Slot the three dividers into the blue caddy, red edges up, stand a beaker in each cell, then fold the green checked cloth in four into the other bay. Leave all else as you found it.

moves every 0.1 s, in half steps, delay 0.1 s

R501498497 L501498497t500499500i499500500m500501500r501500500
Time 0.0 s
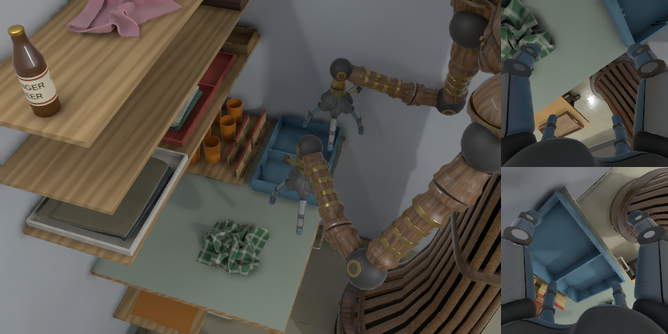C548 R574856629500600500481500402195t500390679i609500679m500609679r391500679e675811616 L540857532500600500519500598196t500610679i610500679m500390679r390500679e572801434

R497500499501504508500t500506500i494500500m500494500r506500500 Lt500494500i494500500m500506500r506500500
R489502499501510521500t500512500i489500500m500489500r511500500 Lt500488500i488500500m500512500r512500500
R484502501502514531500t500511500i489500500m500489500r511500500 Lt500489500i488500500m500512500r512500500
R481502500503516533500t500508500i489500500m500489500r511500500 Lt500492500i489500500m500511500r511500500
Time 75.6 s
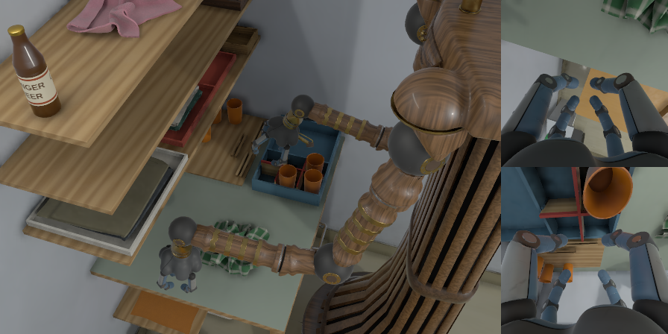C548 R509860605459590517414469458094t500443679i557500679m500556678r444500678e636806554 L437863463483598505574509567037t500528679i528500679m500472679r471500679e551802439

R423508571507508517500
R423510571506506515500
R423510569508506514500
R423508571509508516500
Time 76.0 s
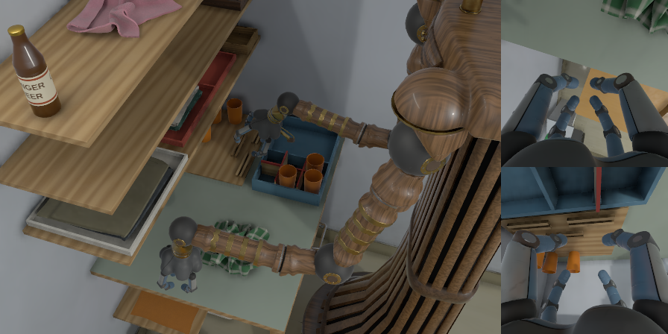C548 R493862619452585523416463461095t500443679i558500679m500557678r442500679e622807559 L438863463483598505574509567037t500528679i528500679m500472679r471500679e552802439

R423508571507508517500
R423508569507508517500
R424508568509508516500
R427508565509508516500
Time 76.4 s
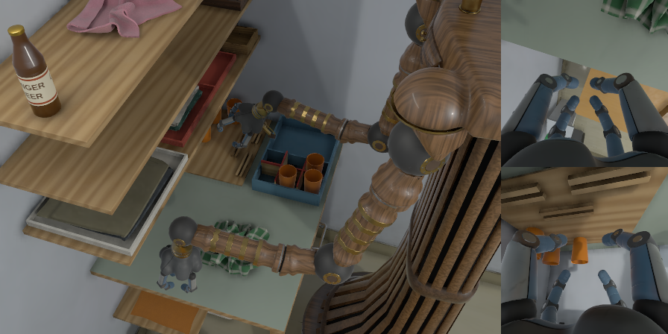C548 R475864635445578530418456463095t500443679i558500679m500557678r442500679e606807565 L438863463483598505574509567037t500528679i528500679m500472679r471500679e552802439

R443506552505506513500
R461504536504504509500
R482502518
hold
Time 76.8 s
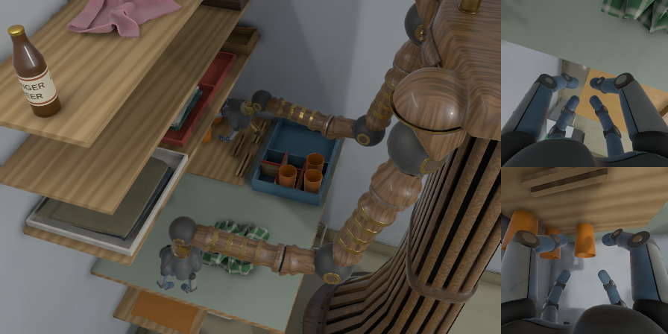C548 R462866647440571536421450465095t500443679i558500679m500557678r442500679e595804570 L438863463483598505574509567037t500528679i528500679m500472679r471500679e552802439

R504498498
hold
R498500501t500503500i497500500m500498501r504500500
R479506511499500498500t500505500i495500500m500496501r506500500
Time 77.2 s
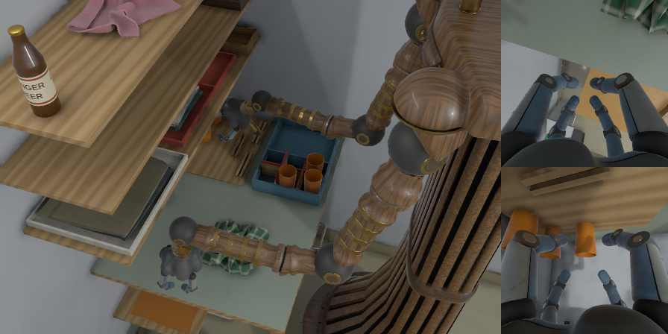C548 R461866648439571536421450465095t500443679i558500679m500557678r442500679e594804570 L438863463483598505574509567037t500528679i528500679m500472679r471500679e552802439

R456512525498500494500t500505500i495500500m500496500
R441518535494500490500t500505500i495500500m500494500r506500500
R434522538493500488500t500505500i495500500m500494500r506500500
R437524535492500486500t500505500i495500500m500495500r506500500
